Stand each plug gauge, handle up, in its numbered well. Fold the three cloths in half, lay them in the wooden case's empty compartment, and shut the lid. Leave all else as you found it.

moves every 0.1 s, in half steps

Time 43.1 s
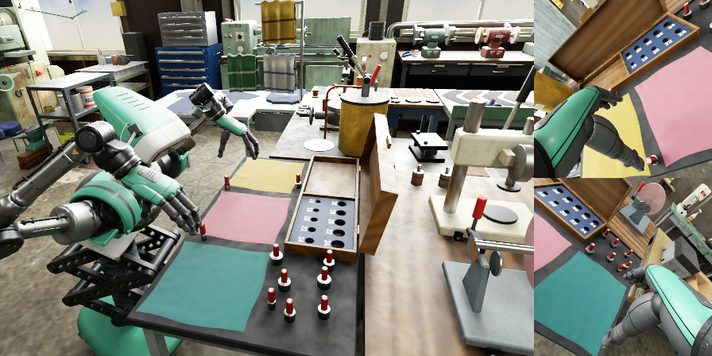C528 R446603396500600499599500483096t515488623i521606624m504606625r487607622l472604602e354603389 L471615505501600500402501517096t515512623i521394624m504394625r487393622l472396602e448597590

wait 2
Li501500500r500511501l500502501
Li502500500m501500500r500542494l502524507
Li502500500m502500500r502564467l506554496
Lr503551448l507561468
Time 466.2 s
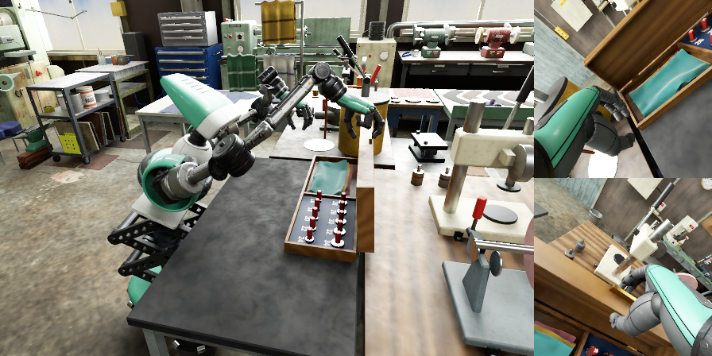C528 R569592484516599496595483473042t516521624i523578625m506578625r491540559l479540553e474598466 L527610560514599496409514538028t515475624i524432626m506432625r490460566l479461559e493616640

Rt500499500r499501498l500501498
R500498500t500507499i500495499m500496499r499501498
R500498500500500498500t500506499i500494499m500494499l500501499
R500498500t500507499i500494499m500493500r500501499l500501499
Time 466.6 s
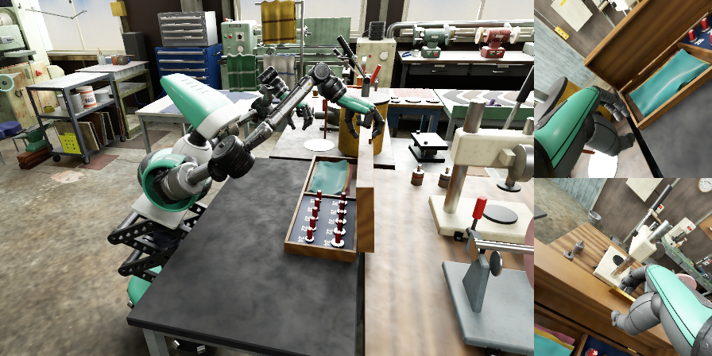C528 R569592483518598495595481474033t516526623i523575625m506575624r490541557l478541552e474598465 L527611560514599496409514538028t515475624i524432626m506432625r490460566l479461559e493616640

R500498500498500498500t500501500i500496500m500496500r500502499l500501499
R500496500t500502500i500497500m500497500
R500496500500500498500t500499500i500499500m500499500
Rt500501500i500498500m500498500r500501499
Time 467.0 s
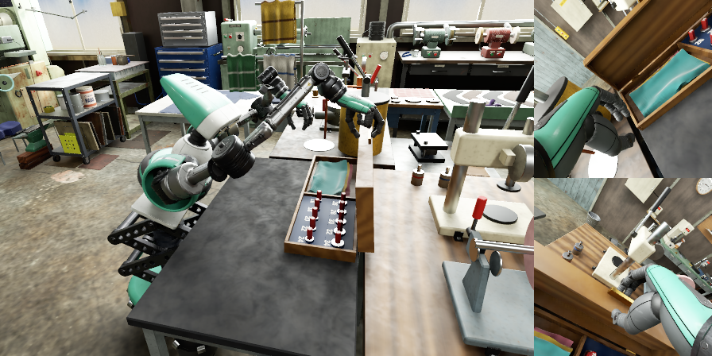C528 R570591483519598495594480474030t516527623i523572625m506572624r490542556l478542551e474598465 L527610560514599496409514538028t515475624i524432626m506432625r490460566l479461559e493616640

R498498500500500498500t500501500
R496498501500500498500t500506499i500494499m500494499
R494500501500500498500m500494499
Rt500505499i499494499m500494499
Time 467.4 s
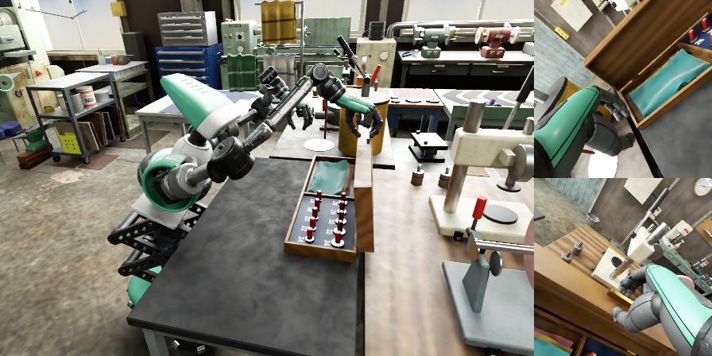C528 R569591483520598494594479474022t516532622i524569624m506569624r490543556l478542551e473599464 L527610560514599496409514538028t515475624i524432626m506432625r490460566l479461559e493616640

R498498500t500503500i499496500m500495500
Rt500503500i500496500m500496500
Rt500503500i500496500m500496499
Rt500503500i500496500m500496499
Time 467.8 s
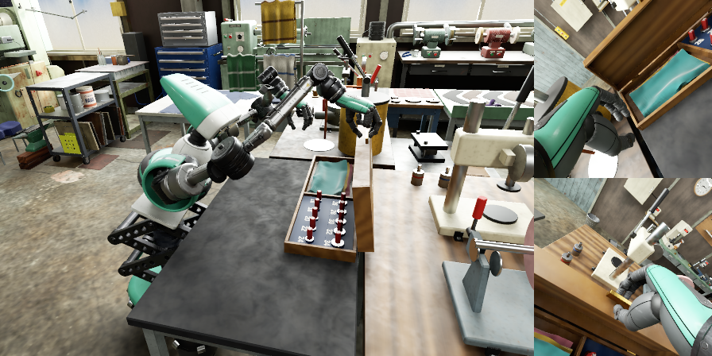C528 R569591483520598494594479474014t516536622i523565625m506565624r490543556l478542551e473599464 L527610560514599496409514538028t515475624i524432626m506432625r490460566l479461559e493616640

Rt500503499i500496499m500496499
Rt500503499i500496499m500496499
Rt500503499i500496499m500496499
Rt500502500
hold
Rt500501500m500498500
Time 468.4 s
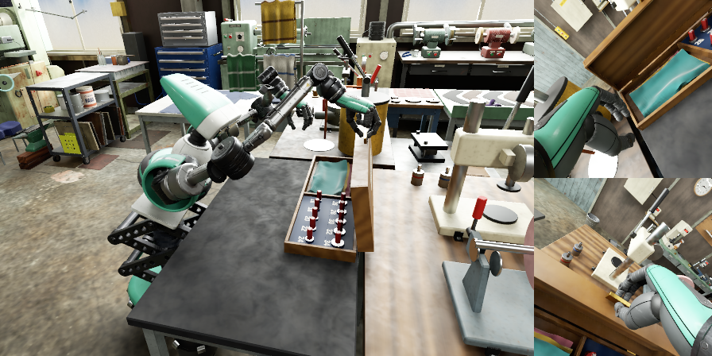C528 R569591483520598494594479474006t516539622i523561624m506561623r490543556l478542551e473599464 L527610560514599496409514538028t515475624i524432626m506432625r490460566l479461559e493616640

R492500503499500496500t500502500i499497500m500497500
R485502505499500492500
R479502506499500492500
R477504506497500492500t500503499i500496499m499496499
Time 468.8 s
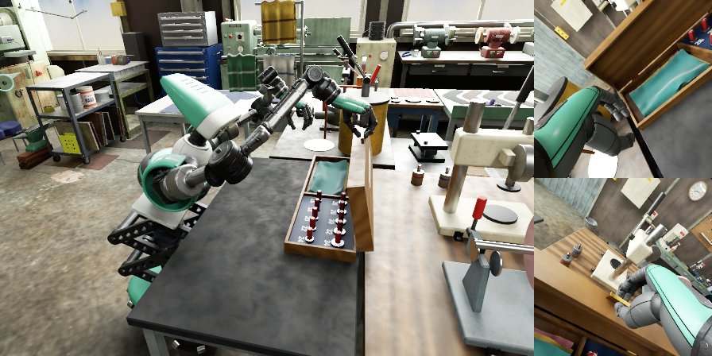C528 R567591484525597493593475474005t516540622i523560625m507560624r490543556l478542551e472600459 L527610560514599496409514538028t515475624i524432626m506432625r490460566l479461559e493616640

R471506507496500490500
R465508508498500488500t500504499e479512457
R461510508498500486500m500497499e477510457
R459514511496500487500t500503499i500498499e475512460
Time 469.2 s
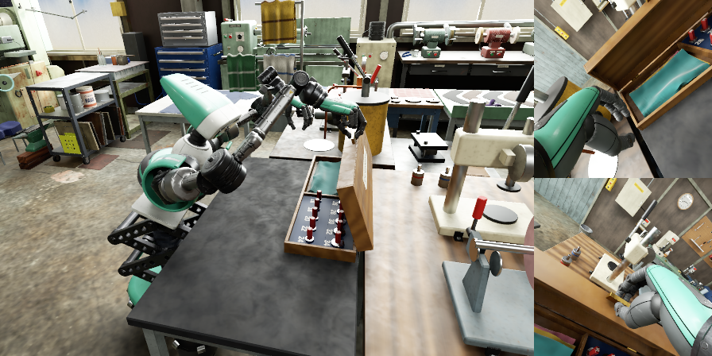C528 R560593486533594491590465475005t516540622i523559624m506559624r490543556l478542551e467603451 L527610560514599496409514538028t515475624i524432626m506432625r490460566l479461559e493616640

R459516511496500487500t500501500i500499500m500499500e475514461
R461518510496500487500t500500499i499500500m499500500
R463518510498500488500t500500499i499500500m499500500
R463520510498500490500t500501500i500499500m500499500
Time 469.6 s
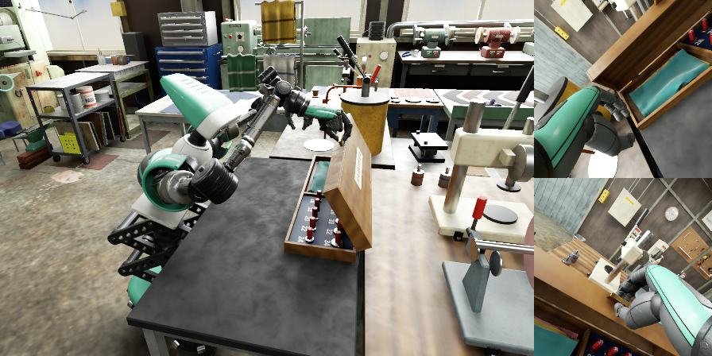C528 R552596488543589488586455476006t516539622i523560625m505560624r490543556l478542551e462606443 L527610560514599496409514538028t515475624i524432626m506432625r490460566l479461559e493616640

R465522510497500492500t501500500i501500500m501501500
R467524509497500494500t500501500
R471528509499500496500i500501500
R473528509499500496500t500501500m500502501
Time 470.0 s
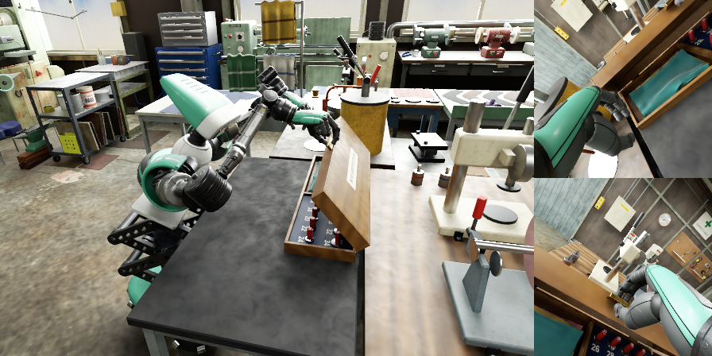C528 R545600490549586486583449476007t516538622i524560624m506560623r490543556l478542551e459609438 L527610560514599496409514538028t515475624i524432626m506432625r490460566l479461559e493616640

R477528508499500496500i500501500
R483528505500500498500t500501499i500501500e486506486
R488526504500500498500
R492522503i500502500m500503502
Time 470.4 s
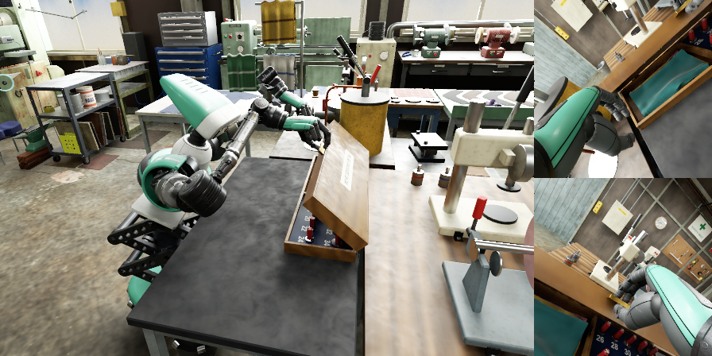C528 R540604492552584486581446477008t516537623i523560624m506559623r490543556l478542551e456610435 L527610560514599496409514538028t515475624i524432626m506432625r490460566l479461559e493616640

R498518500t501503499i500502501m500504503
R502516500500500502500t501504499
Ri500501501m500505504
Rt501505498m500506504
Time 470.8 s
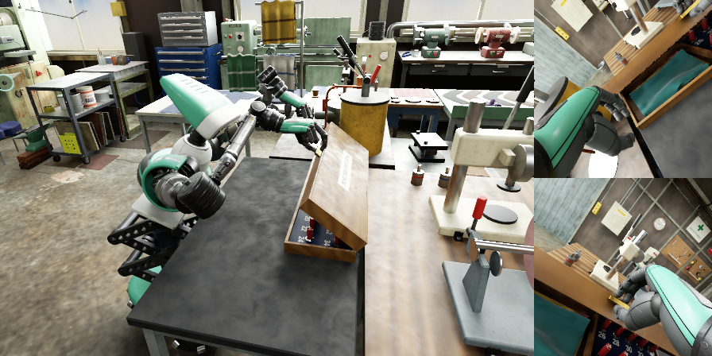C528 R538606492553583485580445477010t515535623i523562625m505558622r490543556l478542551e455611435 L527610560514599496409514538028t515475624i524432626m506432625r490460566l479461559e493616640

Rt501506498i500499499
Rm500507504
Rt501505499i500501500m501510505
R513508496501498504500t501505498m501511505
R519508495501498506500t501504498i500502500m501513505
R519510495t501503498i500502500m500515505
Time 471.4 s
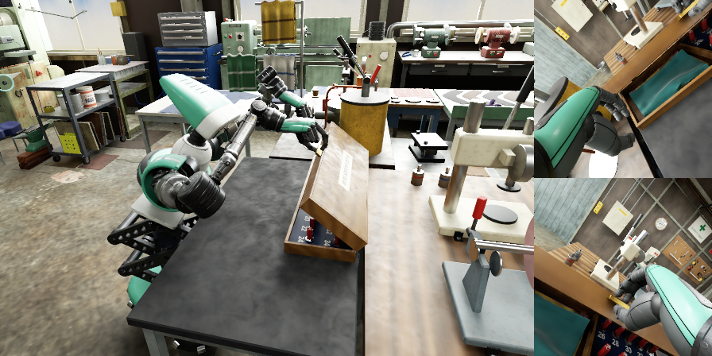C528 R538605492552584485581446478010t516536622i523563624m506559622r490543556l478542551e456611435 L527610560514599496409515538028t515475624i524432626m506432625r490460566l479461559e493616640

Rt501504498i500501500
R512518496t501502499i500501500m500518506
R508522497500500500500t501502499m501518507
R504528499m501518507
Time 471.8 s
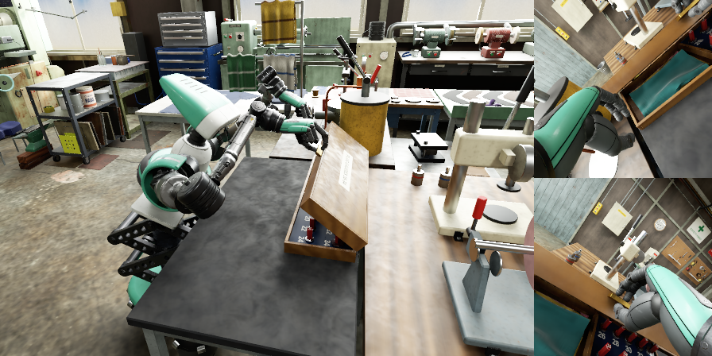C528 R537606493553583485580444478011t516537621i523565625m505562622r490543556l478542551e456611435 L526610560514599496409515538028t515475624i524432626m506432625r490460566l479461559e493616640

R500536500500498500500t500499500i500498500m501517507
R496542501502500500500t499498501m501518507
R496546501502502502500t499497501i500499500m501519507
R498550500501504504500m501520508
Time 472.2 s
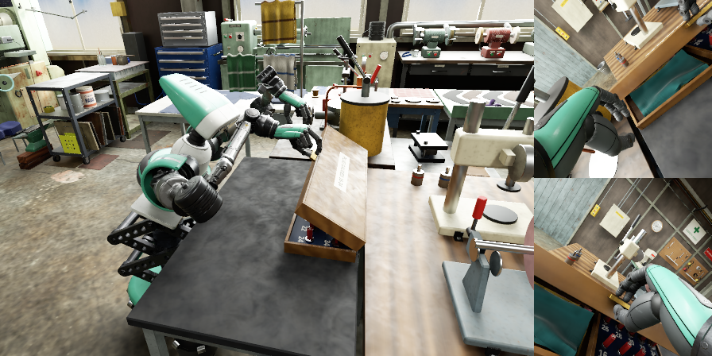C528 R533611494555582484578442477013t516535622i523564625m505561622r490543556l478542551e454613433 L526610560514599496409515538028t515475624i524432626m506432625r490460566l479461559e493616640

R500550500500506502500t500497501m501522508r500500501l500500501
R502552500500506502500t500495502i500501500m502525509r500498504l500498504
R504554499501504504500t499493502i500503500m502529509r500499503l500499503
R508554499501504504500t499492502i500504501m502532509r500498506l501498505e502508500
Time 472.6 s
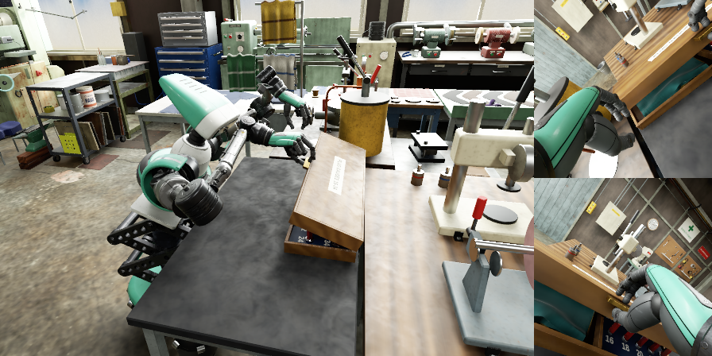C528 R529618495556581481577441475018t515528624i523566625m506557621r490541559l478540554e454615433 L526610560514599496409515538028t515475624i524432626m506432625r490460566l479461559e493616640

R512550496500506502500t500496501m502534509r500500504l500500503
R513544496t500497500i500502500m502539509r500500504l500500503
R517542495501504504500t500500499i501500500r500500502l500500502
R517532495502502502500t500499500i500501500m501523504r500500502
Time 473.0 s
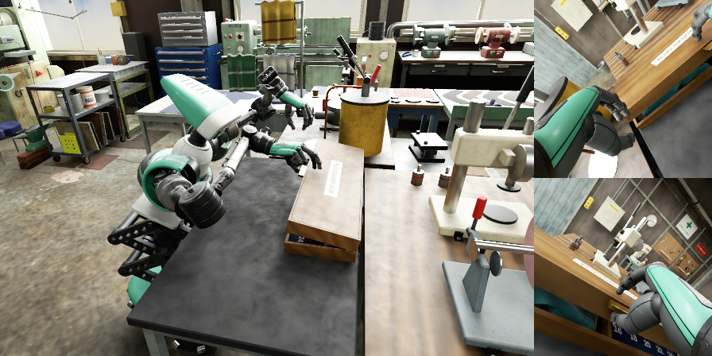C528 R530626495555581479576442472044t514522624i524568625m508593630r490541564l478540558e455617433 L528611560513599496409514538028t515475624i524432626m506432625r490460566l479461559e493616640

R502510500m499486497r500500502l501500501
Rt501504500i500501500m498478496r500500502l501500501
R500500500m499483497
R502500500500502500500t501505499r500499501
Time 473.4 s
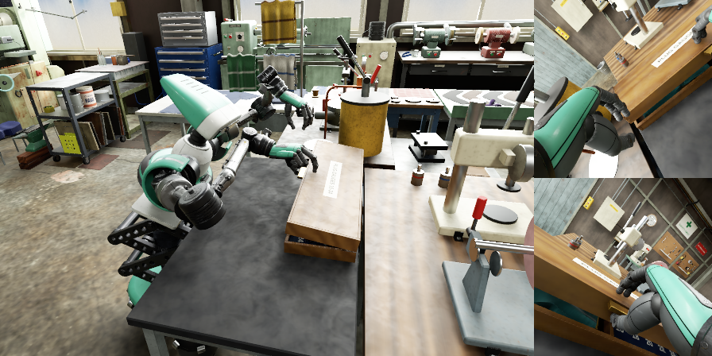C528 R530627495555581480576441472034t515521625i524569625m506572626r490541566l479540559e455617432 L527610560514599496409514538028t515475624i524432626m506432625r490460566l479461559e493616640

Rm500497499l500499501
Rt501505499
R500498500i500501500m500501500
R496498503m500501500
R492498503500502498500
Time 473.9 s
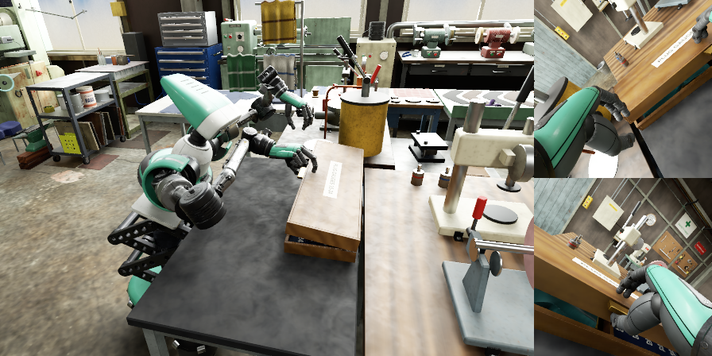C528 R530627495555581479575441471033t515522624i524570625m506571625r490540566l479539560e456617433 L527610560514599496409514538028t515475624i524432626m506432625r490460566l479461559e493616640

R490500504t500503500i500502500m500501500
R492506503498502498500
R496510503t500499500i500502500m500502500
R500512500
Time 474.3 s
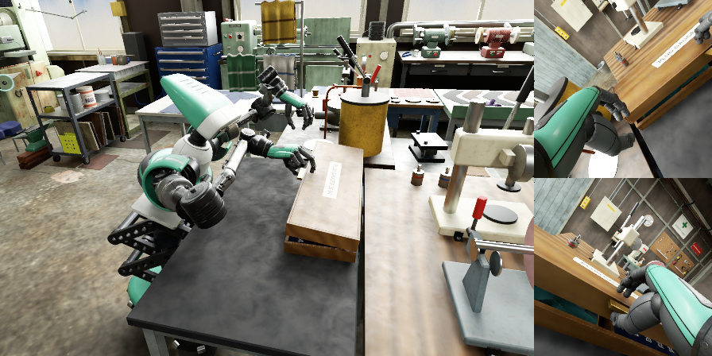C528 R528628495556580477574440471033t515524624i524572626m506572625r490540566l479539560e456617433 L527610560514599496409514538028t515475624i524432626m506432625r490460566l479461559e493616640

R500512500500502500500t500498500i500502500m500502500
R498512500t500498500
R498512502500502498500m500501500
R500510500t501499500m500501500
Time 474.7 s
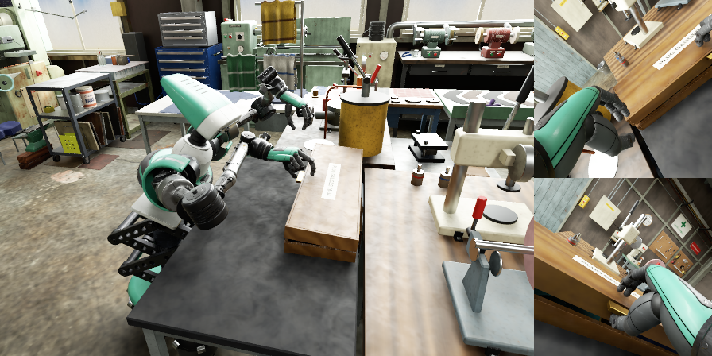C528 R528630495556579477573439470039t515520625i524574626m506574625r490540566l479539560e457618433 L527610560514599496409514538028t515475624i524432626m506432625r490460566l479461559e493616640

R500508500500502500500t501499499i500501500m500502500
R500506500t501499499
R500506500i500502500
R500506500500502500500
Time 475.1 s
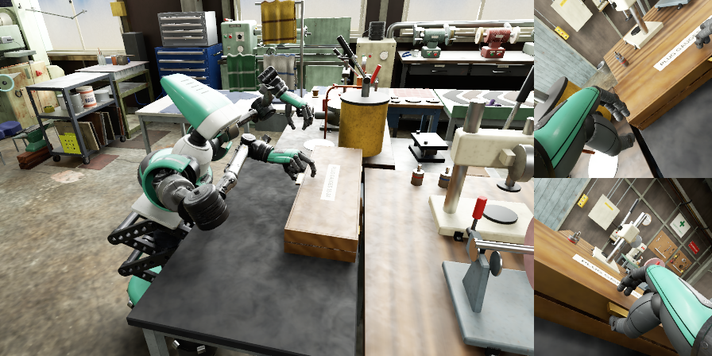C528 R528632495556579476573439469043t515517624i524575626m507576625r490540566l479539560e457619433 L527610560514599496409514538028t515475624i524432626m506432625r490460566l479461559e493616640

R500506500t501500500m500501500
R500506500
R498506500t500501501
R498504500
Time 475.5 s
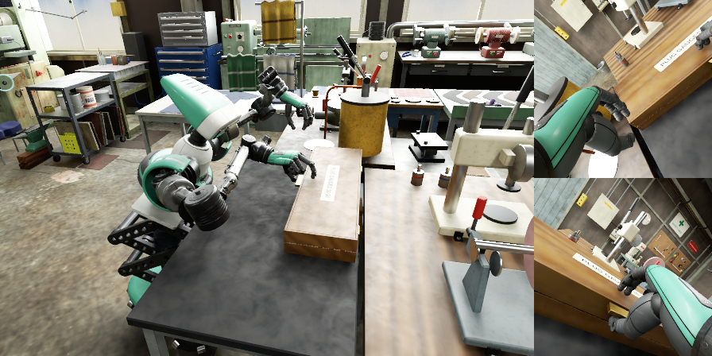C528 R528633495556579476573439469045t516516624i524576626m507576625r490540566l479539560e458619434 L527610560514599496409514538028t515475624i524432626m506432625r490460566l479461559e493616640

R500504500
R500504500
R500504500
R500504500e498494502
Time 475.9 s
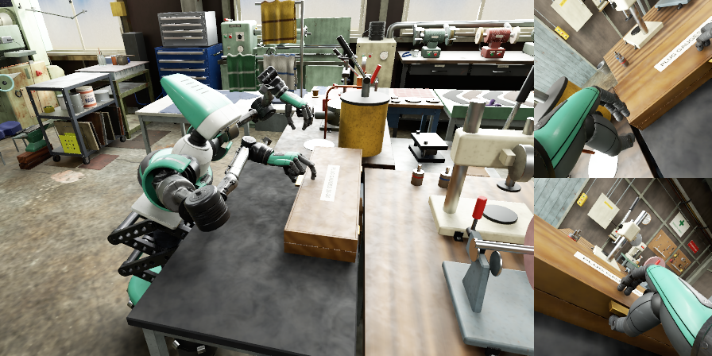C528 R528634495556579476573439469044t515517625i524576626m507576625r490540566l479539560e458620433 L527610560514599496409514538028t515475624i524432626m506432625r490460566l479461559e493616640

R500504500500500498500
R498506500
hold
R500508500
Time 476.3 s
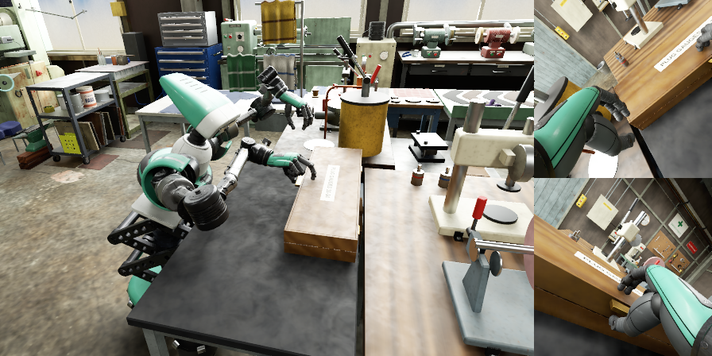C528 R528635495557578476572438469045t515517625i524577626m507578625r490540566l479539560e458619433 L527610560514599496409514538028t515475624i524432626m506432625r490460566l479461559e492616641

Rm500498500
hold
Ri499499500m499496500
hold
Ri499498500
R500506498t500495500i500504500m500501500
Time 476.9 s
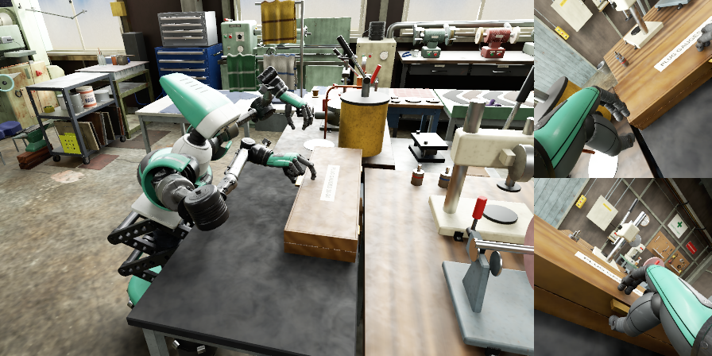C528 R528635496558578475572437469046t515517625i523577626m506579625r490540566l479539560e458619433 L527610560514599496409514538028t515475624i524432626m506432625r490460566l479461559e492616641

R496504499t500492499i500508499m500505500
R490502500501500504500t500493500i500509499m500505500
R484496503501500506500m500504500
R481490505503500508500i500501500m500502500
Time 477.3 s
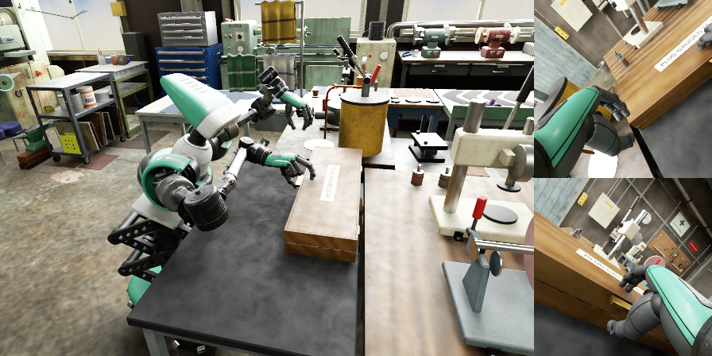C528 R526635496556579476573439469060t515510625i523586625m506584625r490540566l479539560e457619433 L527611560514599496409514538028t515475624i524432626m506432625r490460566l479461559e492616641

R479486508504498512500i500498501m500501500
R483484505505496515500
R488478502505492517500
R492474501505490517500
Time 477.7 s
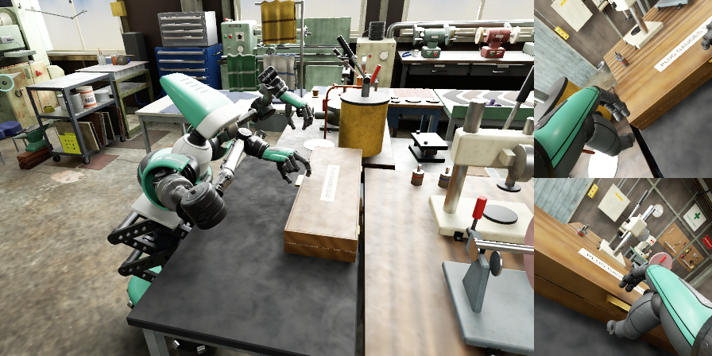C528 R522632497547586481581450470060t515509625i523584626m506585625r490540566l479539560e456618433 L527610560514599496409514538028t515475624i524432626m506432625r490460566l479461559e492616641

R492474501505488519500
R492474501505488519500
R490472502503490520500
R488468500503490518500e492484501
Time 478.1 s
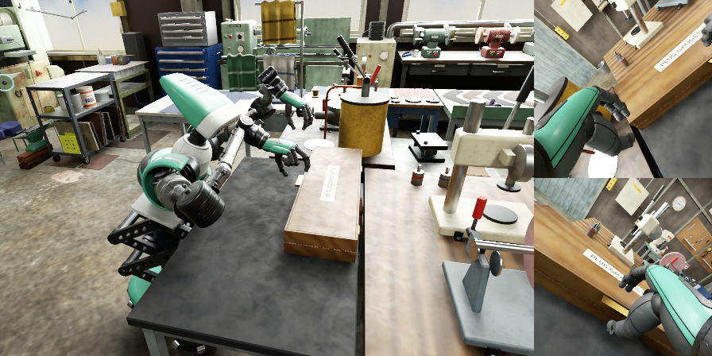C528 R520626498535593487590463476060t515509625i523584626m506585625r490540566l479539560e454616432 L527610560514599496409514538028t515475624i524432626m506432625r490460566l479461559e492616641

R484462501505490517500e490480502
R480460501505492519500
R480462501505492519500
R482464501505492517500
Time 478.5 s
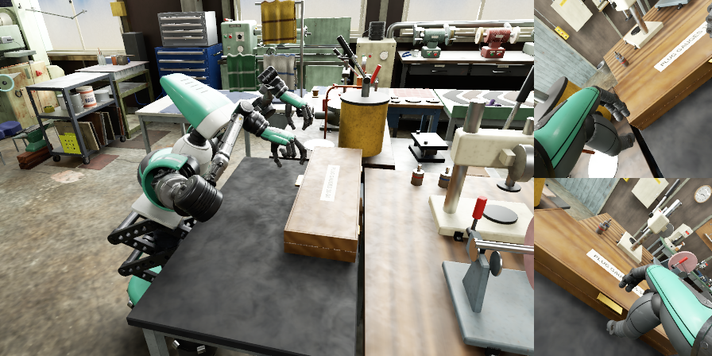C528 R515618498523597493595476480060t515509625i523584626m506585625r490540566l479539560e453612433 L527610560514599496409514538028t515475624i524432626m506432625r490460566l479461559e493616641

R484466503504492513500
R488472502502494512500
R490478502502496510500
R492484501501496508500
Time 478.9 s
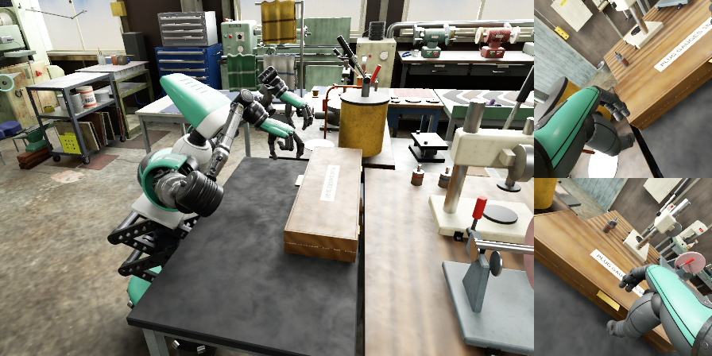C528 R513613499514599496598485484060t515509625i523584626m506585625r490540566l479539560e454610434 L527610560514599496409514538028t515475624i524432626m506432625r490460566l479461559e493616641

R494488499501498506500
R496492499501498504500
hold
hold
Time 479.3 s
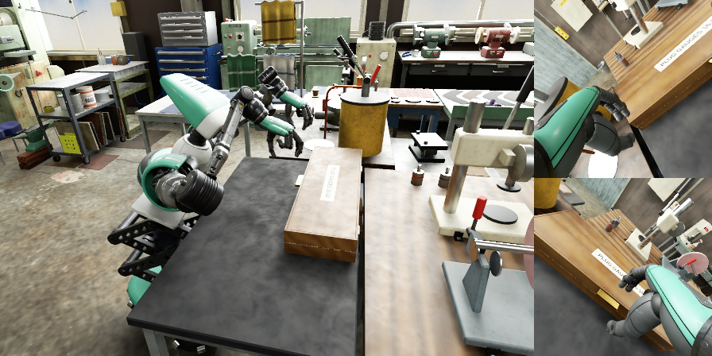C528 R512612498512599496598487486060t515509625i523584626m506585625r490540566l479539560e454609435 L527610560514599496409514538028t515475624i524432626m506432625r490460566l479461559e493616641

hold
hold
hold
hold
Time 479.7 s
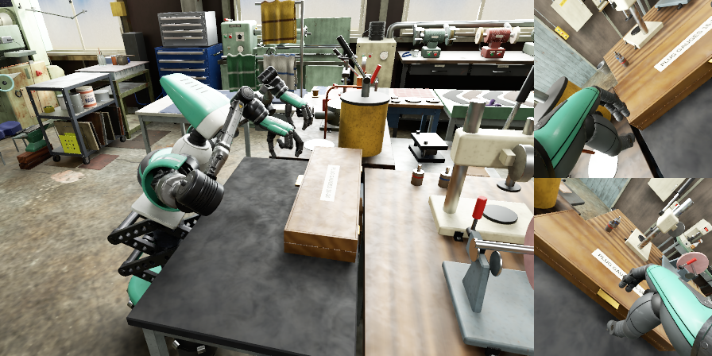C528 R512612498512599496598487486060t515509625i523584626m506585625r490540566l479539560e454609435 L527610560514599496409514538028t515475624i524432626m506432625r490460566l479461559e493616641

hold
hold
hold
hold
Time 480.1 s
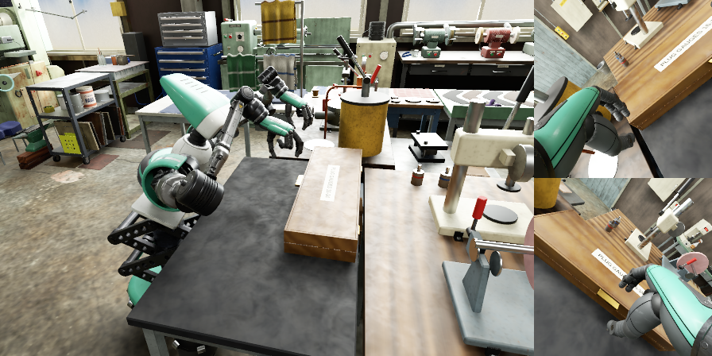C528 R512612498512599496598487486060t515509625i523584626m506585625r490540566l479539560e454609435 L527610560514599496409514538028t515475624i524432626m506432625r490460566l479461559e493616641

done
